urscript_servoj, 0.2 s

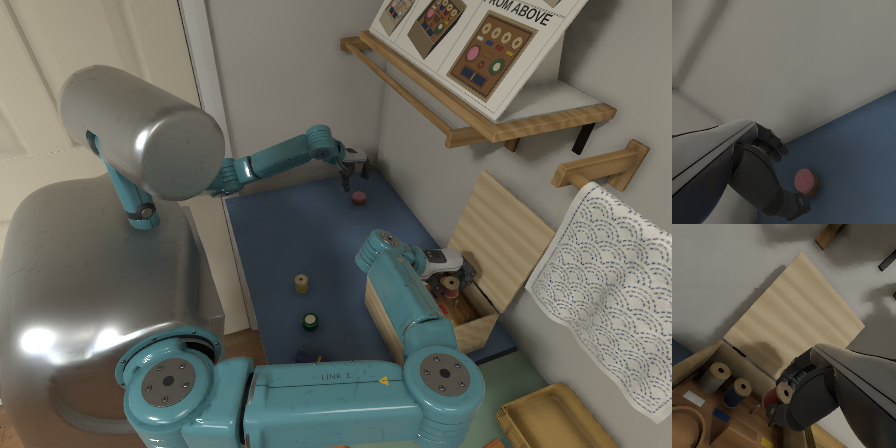R joints 101 28 -98 107 27 -89 98, 625 -118 156, 37 -9 -92, 90 -21 38, 25, tips 15 28 124, 21 67 125, 4 68 125. L joints 55 38 -28 94 22 -82 41, 651 346 108, 13 5 -99, -94 -32 -14, 61, tips 15 -9 124, 21 -85 125, 4 -85 125. Torso joints 209. Base. Camera 164 -501 807, 33 67 -67, 90 -43 2
servoj([1.7636, 0.4937, -1.7048, 1.8743, 0.4695, -1.5477, 1.7093]) # right
rq_move(189) # right
set_thumb([0.015, 0.028, 0.124]) # right
set_index([0.021, 0.067, 0.125]) # right
set_middle([0.004, 0.068, 0.125]) # right
servoj([0.9619, 0.6679, -0.4870, 1.6489, 0.3791, -1.4302, 0.7156]) # left
rq_move(92) # left
set_thumb([0.015, -0.009, 0.124]) # left
set_index([0.021, -0.085, 0.125]) # left
set_middle([0.004, -0.085, 0.125]) # left
set_torso([0.209])
set_base([0.000, 0.000, 0.0000])

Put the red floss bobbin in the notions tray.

servoj([1.7221, 0.4868, -1.7208, 1.7926, 0.4250, -1.4744, 1.7022]) # right
rq_move(228) # right
set_thumb([0.016, 0.043, 0.120]) # right
set_index([0.020, 0.058, 0.123]) # right
set_middle([0.004, 0.064, 0.124]) # right
rq_move(91) # left
set_thumb([0.015, -0.008, 0.124]) # left
set_base([0.000, 0.000, -0.0003])
